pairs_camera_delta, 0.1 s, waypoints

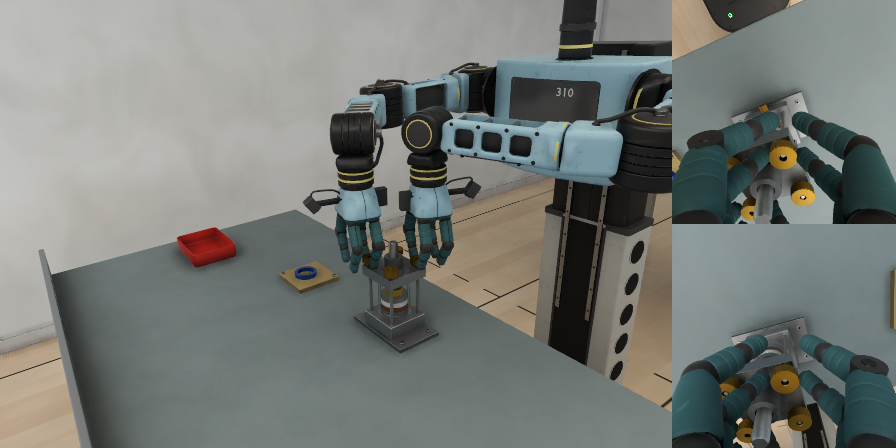R 42 60 886, 6 93 37, -30 -34 89, 26, tips 19 -21 131, 19 21 131, -19 21 131, -19 -21 131. L 160 56 875, 6 93 36, 19 35 -92, 9, tips 19 14 129, 19 -11 128, -19 -19 131, -19 18 131. Base. Camera 530, -6 -93 -37

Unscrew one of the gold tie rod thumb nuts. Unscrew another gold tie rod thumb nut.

R: position x=+0 y=+0 z=-1 rotation rx=-0.2 ry=-3.8 rz=-1.6 grip=+1 index index_x=+0 index_y=+0 index_z=+0 middle middle_x=+0 middle_y=+0 middle_z=+0 ring ring_x=+0 ring_y=+0 ring_z=+0 | L: position x=+0 y=+0 z=+1 rotation rx=-0.1 ry=-3.9 rz=-1.6 grip=+17 thumb thumb_x=+0 thumb_y=+7 thumb_z=+2 index index_x=+0 index_y=-9 index_z=+3 middle middle_x=+0 middle_y=-2 middle_z=+1 ring ring_x=+0 ring_y=+5 ring_z=+0 | base forward=+0 left=+0 turn_left=-0.1
